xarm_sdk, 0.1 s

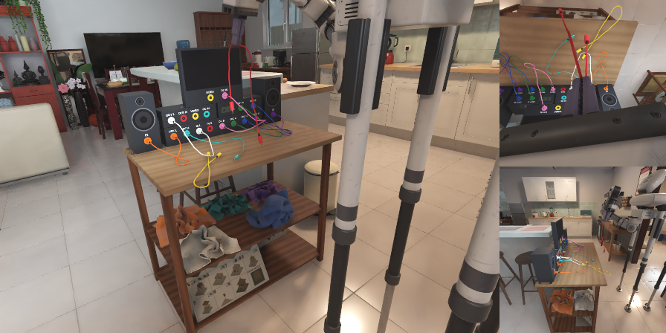R 573 156 1232, 26 8 -96, -27 96 1, 3. Base. Camera -242 671 1209, 77 -51 -39, -57 -82 -5
arm.set_servo_cartesian([572.5, 155.8, 1232.0, 179.4, 15.8, -164.2])
arm.set_gripper_position(24)
base.move(0.0, 0.0, 0.0)

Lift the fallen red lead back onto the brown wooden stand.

arm.set_servo_cartesian([620.3, 138.0, 1226.8, 179.5, 19.5, -158.2])
arm.set_gripper_position(29)
